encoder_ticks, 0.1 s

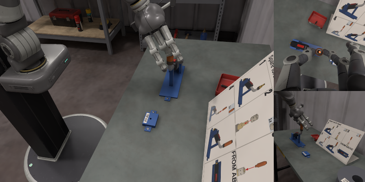R joints 19 10 24 110 -18 36 81, 660 25 225, 50 2 -87, 14 -99 6, 19, tips 0 -23 174, 30 94 177, 0 19 177, -30 95 176. Torso joints 662. Camera 708 -630 629, -21 71 -68, 98 20 -9
2268,2161,2321,3302,1844,2457,2974,19,0,-23,174,30,94,177,0,19,177,-30,95,176,662

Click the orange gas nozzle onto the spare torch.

2269,2161,2321,3302,1845,2458,2972,21,0,-25,174,30,94,177,0,21,177,-30,94,176,663
